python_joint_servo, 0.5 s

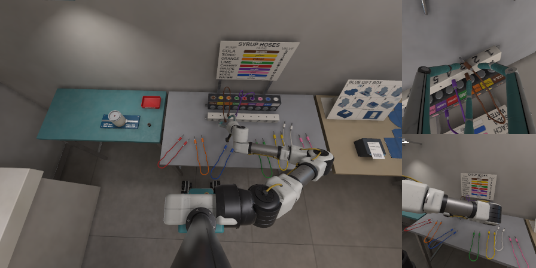R joints 54 60 -96 127 12 -61 56, 544 -182 89, 61 11 -78, 63 54 56, 51, tips 0 -32 200, 28 16 199, -28 16 200. Torso joints 494. Base. Head 0 68. Camera 32 -10 1144, 37 0 -93, 0 -100 0
arm.servo_j([0.950, 1.049, -1.684, 2.218, 0.207, -1.059, 0.969])
arm.gripper.move(0.051)
arm.move_thumb(0.000, -0.032, 0.200)
arm.move_index(0.028, 0.016, 0.199)
arm.move_middle(-0.028, 0.016, 0.200)
torso.move(0.494)
base.move(0.000, 0.000, 0.000)
head.move(0.001, 1.186)

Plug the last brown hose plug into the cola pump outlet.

arm.servo_j([0.947, 1.046, -1.690, 2.207, 0.198, -1.049, 0.975])
arm.gripper.move(0.052)
arm.move_middle(-0.027, 0.016, 0.200)
